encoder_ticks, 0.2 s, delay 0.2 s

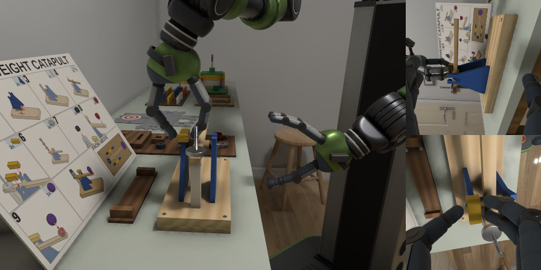R joints -23 21 73 -29 -79 -115, 585 -46 906, -10 8 -99, -76 64 13, 26, tips 0 -22 145, 12 21 147, -12 21 147. L joints -26 -23 81 42 -15 -50, 394 8 838, 76 -64 -4, -3 2 -100, 126, tips 0 75 145, 12 -74 147, -12 -74 147. Torso joints 746. Base. Camera 868 399 1069, -56 -77 -31, -81 59 0
1785,2285,2881,1713,1145,740,26,0,-22,145,12,21,147,-12,21,147,1747,1787,2975,2522,1875,1480,126,0,75,145,12,-74,147,-12,-74,147,746,0,0,2048

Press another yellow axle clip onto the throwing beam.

1804,2227,3023,1698,1034,760,25,0,-22,146,12,20,147,-12,21,147,1746,1787,2975,2523,1876,1480,126,0,75,145,12,-74,147,-12,-74,147,746,0,0,2048
